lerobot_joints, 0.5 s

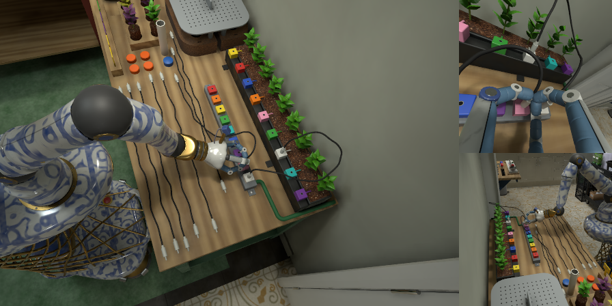R joints 22 45 19 125 19 -61 72, 636 -114 87, 87 -33 -37, -35 -94 1, 1, tips 0 -13 133, 2 2 133, -8 6 132. Torso joints 505. Base. Camera 379 -404 929, 23 36 -90, 93 -35 9
{"j1.pos": 21.7, "j2.pos": 45.2, "j3.pos": 18.8, "j4.pos": 124.8, "j5.pos": 19.1, "j6.pos": -60.5, "j7.pos": 71.8, "grip.pos": 1, "thumb_x.pos": 0.0, "thumb_y.pos": -12.6, "thumb_z.pos": 133.0, "index_x.pos": 1.7, "index_y.pos": 2.3, "index_z.pos": 133.2, "middle_x.pos": -8.0, "middle_y.pos": 5.6, "middle_z.pos": 132.3, "t1.pos": 504.8, "forward.pos": 0.0, "left.pos": 0.0, "turn_left.pos": 0.0}

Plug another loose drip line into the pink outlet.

{"j1.pos": 21.4, "j2.pos": 48.0, "j3.pos": 18.3, "j4.pos": 123.7, "j5.pos": 18.2, "j6.pos": -61.9, "j7.pos": 72.1, "grip.pos": 0, "thumb_x.pos": 0.0, "thumb_y.pos": -7.6, "thumb_z.pos": 130.0, "index_x.pos": -5.3, "index_y.pos": -2.7, "index_z.pos": 128.2, "middle_x.pos": -5.0, "middle_y.pos": 2.6, "middle_z.pos": 129.3, "t1.pos": 504.4, "forward.pos": 0.0, "left.pos": 0.1, "turn_left.pos": 0.0}
